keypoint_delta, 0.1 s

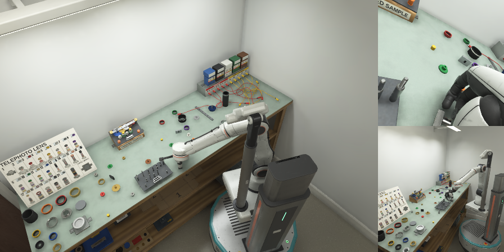R -148 1291 941, 0 100 0, -12 0 99, 28, tips 23 32 155, 23 101 157, 9 62 106, -14 57 94, -30 55 84. Base. Camera 2110, -5 72 69, 100 7 0

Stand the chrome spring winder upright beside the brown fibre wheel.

R500500500500500505501500496t500504500i500498500m500500500r500500500l501500500 B500500500
